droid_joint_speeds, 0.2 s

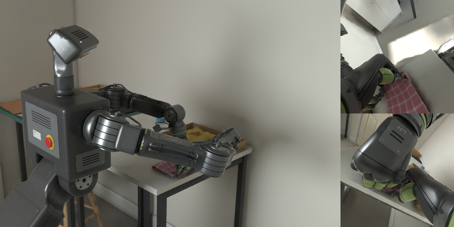R joints 68 44 -76 76 129 -65 -74, 498 -137 23, -8 31 -95, 0 95 31, 13, tips 15 32 125, 21 61 126, 4 60 126, -13 63 122, -27 64 109. L joints 84 -4 -92 77 87 -68 -9, 409 -147 27, 0 31 -95, -1 95 31, 0, tips 12 -43 125, 17 -50 125, 3 -48 126, -12 -47 121, -27 -49 109. Torso joints 300. Base. Camera -680 -1190 753, 67 67 -31, 71 -70 2

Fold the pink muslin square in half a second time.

[0.00, 0.03, 0.01, 0.03, 0.00, 0.00, 0.01, 0.96, 0.000, 0.021, 0.000, 0.000, -0.021, 0.001, 0.000, -0.019, 0.001, 0.000, -0.016, 0.000, -0.001, -0.020, 0.000, 0.00, 0.00, 0.00, 0.00, 0.00, 0.00, 0.00, 1.00, 0.000, 0.000, 0.000, 0.000, 0.000, 0.000, 0.000, 0.000, 0.000, 0.000, 0.000, 0.000, 0.000, 0.000, 0.000, 0.000, 0.000, 0.000, 0.00]
